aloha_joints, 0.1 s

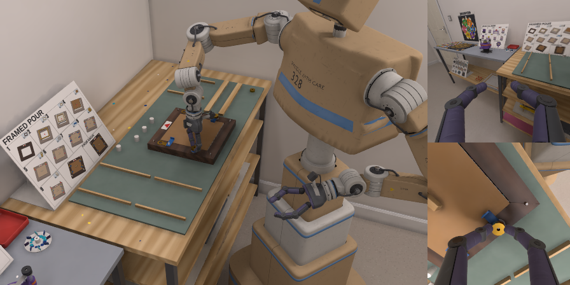R joints 72 46 -96 99 -73 -15 56, 347 -322 862, 0 -1 -100, 8 100 -1, 18, tips 0 -18 145, 0 17 146. L joints -21 41 -50 130 38 -16 98, 331 180 969, 90 -33 -27, -35 -94 0, 42, tips 0 30 146, 0 -29 147. Torso joints 588. Base. Camera 968 905 1937, -40 -69 -61, -87 50 1
[-0.371, 0.710, -0.870, 2.273, 0.660, -0.277, 1.713, 0.34, 0.000, 0.030, 0.146, 0.000, -0.029, 0.147, 1.263, 0.808, -1.675, 1.728, -1.277, -0.269, 0.973, 0.14, 0.000, -0.018, 0.145, 0.000, 0.017, 0.146, 0.588, 0.000, 0.000, 0.000]

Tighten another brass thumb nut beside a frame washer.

[-0.371, 0.710, -0.870, 2.272, 0.660, -0.277, 1.714, 0.34, 0.000, 0.030, 0.146, 0.000, -0.030, 0.147, 1.261, 0.811, -1.669, 1.724, -1.272, -0.267, 1.488, 0.03, 0.000, -0.002, 0.139, 0.000, -0.006, 0.135, 0.588, 0.000, 0.000, 0.000]
